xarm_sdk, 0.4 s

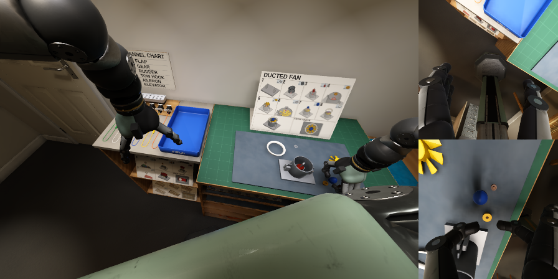R 205 -560 894, 0 1 -100, -99 17 0, 28, tips 0 -24 129, 23 99 132, 0 22 131, -23 101 130. L 406 67 1121, 0 0 -100, 0 -100 0, 126, tips 0 76 145, 23 -74 147, 0 -74 147, -23 -74 147. Base. Camera 125 -24 1470, 59 -17 -79, -28 -96 0
right.set_servo_cartesian([204.9, -559.9, 893.8, -179.8, 0.4, -99.9])
right.set_gripper_position(188)
right.move_thumb(0.0, -23.8, 128.8)
right.move_index(23.0, 99.1, 132.3)
right.move_middle(0.0, 21.9, 130.8)
right.move_ring(-23.0, 101.3, 130.5)
left.set_servo_cartesian([405.7, 66.7, 1120.6, -179.9, 0.2, 0.0])
left.set_gripper_position(850)
left.move_thumb(0.0, 75.7, 144.9)
left.move_index(23.0, -74.0, 146.6)
left.move_middle(0.0, -74.0, 146.6)
left.move_ring(-23.0, -74.0, 146.6)
base.move(0.0, 0.0, 0.0)

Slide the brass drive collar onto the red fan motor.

right.set_servo_cartesian([204.3, -559.9, 892.0, -180.0, -0.1, -99.9])
right.set_gripper_position(187)
right.move_thumb(0.0, -24.1, 128.7)
right.move_index(23.0, 102.6, 128.9)
right.move_middle(0.0, 21.6, 130.6)
right.move_ring(-23.0, 103.2, 128.5)
left.set_servo_cartesian([405.2, 67.7, 1120.8, -179.8, 0.1, 0.0])
